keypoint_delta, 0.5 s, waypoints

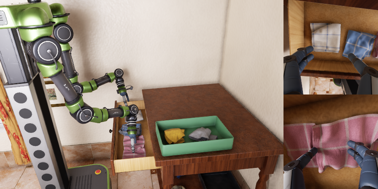R -103 905 1105, 0 100 -5, -3 5 100, 77, tips 0 -43 146, 12 51 147, -12 52 147. L -158 780 1466, 21 98 2, 8 0 -100, 90, tips 0 54 146, 12 -53 147, -12 -52 147. Base. Camera 1542, -2 43 90, 100 5 0

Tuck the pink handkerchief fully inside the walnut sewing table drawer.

R500505493498505534499496487t500514498i500489500m500488500 L500500500500500495500500504t500500500i500500500m500500500 B500500500
